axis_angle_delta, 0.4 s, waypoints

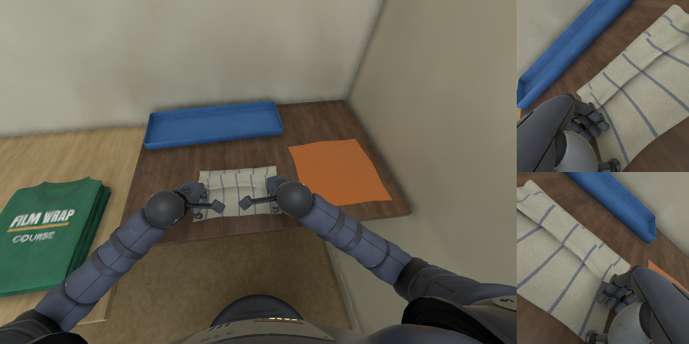R 437 -78 25, 0 0 -100, 100 6 0, 38, tips 15 21 124, 21 73 125, 4 74 126, -13 74 122, -28 76 109. L 435 142 24, 0 0 -100, -100 8 0, 38, tips 15 -20 124, 21 -73 126, 4 -73 126, -13 -73 122, -27 -76 110. Base. Head -5 53. Camera 124 -6 605, 60 -5 -80, -8 -100 0

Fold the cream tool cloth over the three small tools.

right position: 0.0 0.0 -1.4; rotation: 0.39 -0.56 -0.73 0.1; gripper: 3.8; thumb: 0.0 0.0 0.0; index: 0.0 0.0 0.0; middle: 0.0 0.0 0.0; ring: 0.0 0.0 0.0; little: 0.0 0.0 0.0
left position: 0.0 0.0 -1.3; rotation: -0.12 -0.42 -0.90 0.3; gripper: 3.8; thumb: 0.0 0.0 0.0; index: 0.0 0.0 0.0; middle: 0.0 0.0 0.0; ring: 0.0 0.0 0.0; little: 0.0 0.0 0.0
base: 0.0 0.0 0.0
